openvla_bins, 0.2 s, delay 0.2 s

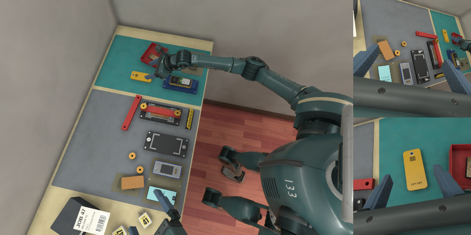R -132 -231 900, -78 7 63, 20 -91 35, 72. L -79 247 475, -52 -39 76, 55 -83 -5, 110. Base. Camera 841, 2 -35 -94

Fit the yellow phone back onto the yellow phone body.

122 132 143 128 128 128 167 128 128 128 128 128 128 255 128 128 128
